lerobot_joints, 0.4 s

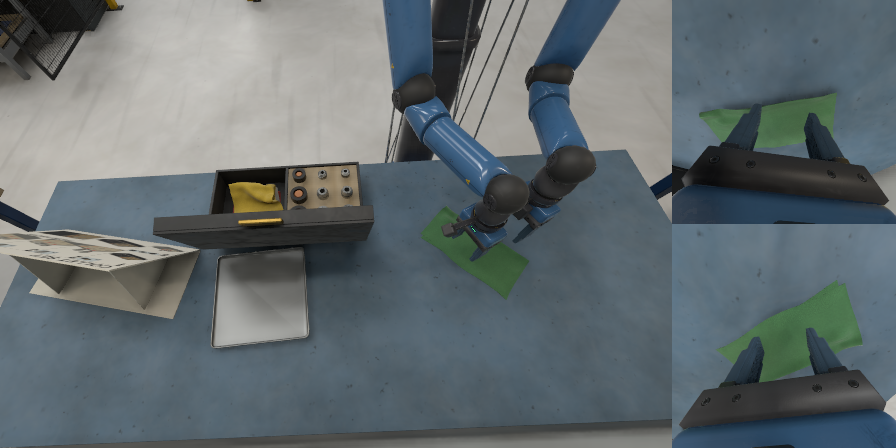R joints -27 20 79 0 -97 -92, 510 2 73, 2 2 -100, -87 -49 -3, 60. L joints -12 2 103 4 -97 -48, 460 117 74, 11 -9 -99, 87 49 5, 61. Torso joints 801. Base. Camera 824 -289 788, -46 -5 -89, -3 100 -4
{"right_j1.pos": -26.7, "right_j2.pos": 19.5, "right_j3.pos": 79.0, "right_j4.pos": 0.3, "right_j5.pos": -97.0, "right_j6.pos": -92.5, "right_grip.pos": 64, "left_j1.pos": -12.4, "left_j2.pos": 1.6, "left_j3.pos": 102.6, "left_j4.pos": 3.8, "left_j5.pos": -96.9, "left_j6.pos": -47.9, "left_grip.pos": 65, "t1.pos": 801.4, "forward.pos": 0.0, "left.pos": 0.0, "turn_left.pos": 0.0}

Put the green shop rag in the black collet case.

{"right_j1.pos": -25.3, "right_j2.pos": 25.6, "right_j3.pos": 68.3, "right_j4.pos": 3.1, "right_j5.pos": -94.8, "right_j6.pos": -110.3, "right_grip.pos": 73, "left_j1.pos": -16.4, "left_j2.pos": 1.6, "left_j3.pos": 101.1, "left_j4.pos": 3.1, "left_j5.pos": -95.8, "left_j6.pos": -27.5, "left_grip.pos": 73, "t1.pos": 801.4, "forward.pos": 0.0, "left.pos": 0.1, "turn_left.pos": 0.0}
